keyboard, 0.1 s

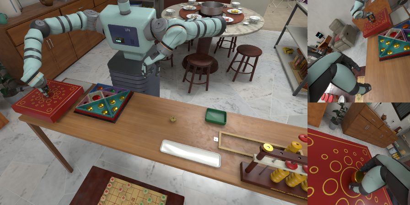R -613 624 717, -1 100 -1, -38 1 93, 10, tips 12 23 104, 13 54 105, 5 38 52. L -16 424 608, 0 100 0, 95 0 32, 23, tips 13 -14 104, 12 -65 105, 5 -36 62. Base. Camera 727, -1 70 72, 100 1 0

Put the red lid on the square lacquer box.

R> d13 r7 w1 x10 L> x1
